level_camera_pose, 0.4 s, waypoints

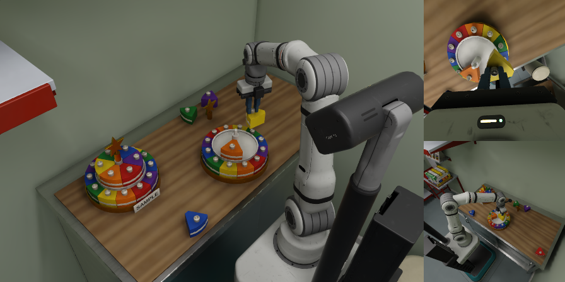R 144 821 1053, 1 100 0, 93 -1 35, 18. Base. Camera 1941, 0 68 73, 100 0 0
R536705513501600500593499535018 B500500500

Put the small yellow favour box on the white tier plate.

R507705500500600501580500559015
